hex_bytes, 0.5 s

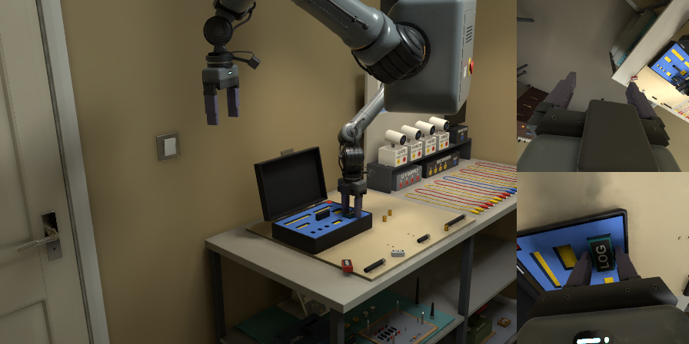R 306 721 1814, 0 100 0, 66 0 -75, 44. L -99 258 1334, 0 100 0, 44 0 90, 94. Base. Camera 803, -1 29 96, 100 4 0

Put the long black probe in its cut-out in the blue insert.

A1299B6F27E8800800AE6800800800800800800000800800800
